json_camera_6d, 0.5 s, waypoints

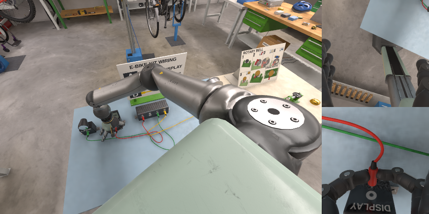R -285 152 791, 0 58 82, -88 39 -28, 6, tips 0 -16 128, 23 89 140, 0 8 129, -23 89 140. L -400 122 214, 0 59 81, 78 -50 37, 126, tips 0 76 145, 23 -74 147, 0 -74 147, -23 -74 147. Base. Head -38 54. Camera 763, 0 -59 -81
{"right": {"position": [-0.285, 0.152, 0.791], "rotation": [0.474, 0.721, -0.505, -0.880, 0.386, -0.276], "gripper": 0.006, "thumb": [0.000, -0.016, 0.128], "index": [0.023, 0.089, 0.140], "middle": [0.000, 0.008, 0.129], "ring": [-0.023, 0.089, 0.140]}, "left": {"position": [-0.400, 0.122, 0.214], "rotation": [-0.623, -0.633, 0.460, 0.782, -0.503, 0.367], "gripper": 0.126, "thumb": [0.000, 0.076, 0.145], "index": [0.023, -0.074, 0.147], "middle": [0.000, -0.074, 0.147], "ring": [-0.023, -0.074, 0.147]}, "base": [0.000, 0.000, 0.000], "head": [-0.671, 0.941]}

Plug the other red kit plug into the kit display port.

{"right": {"position": [-0.290, 0.138, 0.799], "rotation": [0.462, 0.719, -0.519, -0.887, 0.379, -0.264], "gripper": 0.000, "thumb": [0.000, -0.003, 0.121], "index": [0.023, 0.089, 0.140], "middle": [0.000, -0.012, 0.116], "ring": [-0.023, 0.090, 0.140]}, "left": {"position": [-0.400, 0.122, 0.214], "rotation": [-0.623, -0.633, 0.460, 0.782, -0.503, 0.367], "gripper": 0.126, "thumb": [0.000, 0.076, 0.145], "index": [0.023, -0.074, 0.147], "middle": [0.000, -0.074, 0.147], "ring": [-0.023, -0.074, 0.147]}, "base": [0.000, 0.000, 0.000], "head": [-0.671, 0.941]}
